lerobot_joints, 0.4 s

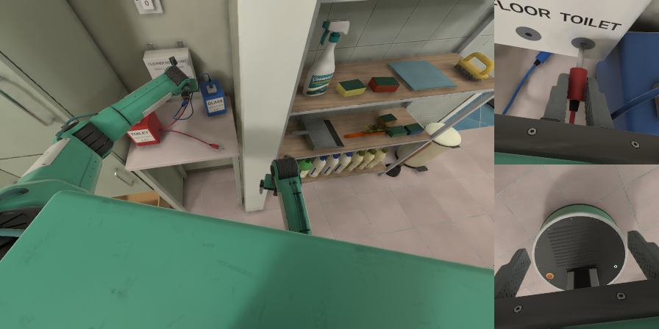R joints 1 -8 -24 109 -7 -113 22, 420 -55 880, 0 0 -100, 0 -100 0, 110. L joints 57 42 -58 69 -147 58 50, 822 438 1025, 64 23 -74, 34 -94 -1, 18. Torso joints 800. Base. Camera 123 15 1575, 51 9 -85, 18 -98 0
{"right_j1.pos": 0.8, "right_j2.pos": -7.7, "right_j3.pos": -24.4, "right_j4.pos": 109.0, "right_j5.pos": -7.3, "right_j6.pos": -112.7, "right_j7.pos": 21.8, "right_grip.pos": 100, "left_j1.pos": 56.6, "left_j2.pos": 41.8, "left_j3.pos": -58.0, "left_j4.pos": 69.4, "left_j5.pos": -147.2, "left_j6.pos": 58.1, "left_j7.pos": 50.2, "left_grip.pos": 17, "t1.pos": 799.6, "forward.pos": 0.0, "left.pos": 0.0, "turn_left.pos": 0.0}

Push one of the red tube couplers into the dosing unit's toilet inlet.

{"right_j1.pos": 0.8, "right_j2.pos": -7.7, "right_j3.pos": -24.4, "right_j4.pos": 108.9, "right_j5.pos": -7.3, "right_j6.pos": -112.7, "right_j7.pos": 21.8, "right_grip.pos": 100, "left_j1.pos": 57.9, "left_j2.pos": 39.9, "left_j3.pos": -58.0, "left_j4.pos": 64.7, "left_j5.pos": -146.3, "left_j6.pos": 56.3, "left_j7.pos": 47.8, "left_grip.pos": 0, "t1.pos": 799.6, "forward.pos": -0.2, "left.pos": 0.0, "turn_left.pos": 0.0}
